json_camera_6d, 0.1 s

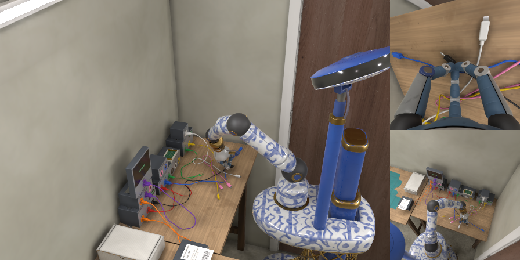R 175 189 2153, 34 66 67, -74 63 -24, 0, tips 0 -8 145, 7 3 144, -6 3 145. Base. Camera 2189, -4 -84 -54
{"arm": {"position": [0.175, 0.189, 2.153], "rotation": [0.582, 0.411, -0.702, -0.737, 0.632, -0.241], "gripper": 0.000, "thumb": [0.000, -0.008, 0.145], "index": [0.007, 0.003, 0.144], "middle": [-0.006, 0.003, 0.145]}, "base": [0.000, 0.000, 0.000]}

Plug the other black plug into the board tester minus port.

{"arm": {"position": [0.175, 0.191, 2.154], "rotation": [0.581, 0.412, -0.702, -0.737, 0.631, -0.240], "gripper": 0.000, "thumb": [0.000, -0.007, 0.145], "index": [0.006, 0.004, 0.144], "middle": [-0.004, 0.002, 0.144]}, "base": [0.000, 0.000, 0.000]}
